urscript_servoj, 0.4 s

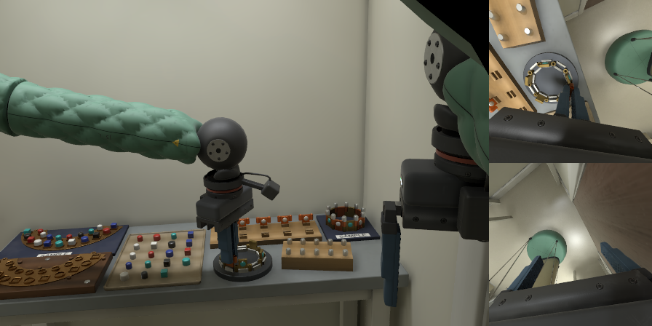R joints -26 26 15 141 33 -115 12, 354 -412 1018, 0 0 -100, 0 -100 0, 110. L joints 58 18 -94 91 -122 77 -29, 653 -95 866, 1 0 -100, -95 30 0, 6. Torso joints 943. Base. Camera -13 -324 1256, 92 26 -30, 26 -96 -6
servoj([-0.4603, 0.4566, 0.2685, 2.4639, 0.5816, -2.0046, 0.2154]) # right
rq_move(0) # right
servoj([1.0043, 0.3097, -1.6478, 1.5826, -2.1372, 1.3442, -0.5119]) # left
rq_move(241) # left
set_torso([0.943])
set_base([0.000, 0.000, 0.0000])

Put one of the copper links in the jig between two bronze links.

servoj([1.0006, 0.3057, -1.6494, 1.5691, -2.1391, 1.3365, -0.5181]) # left
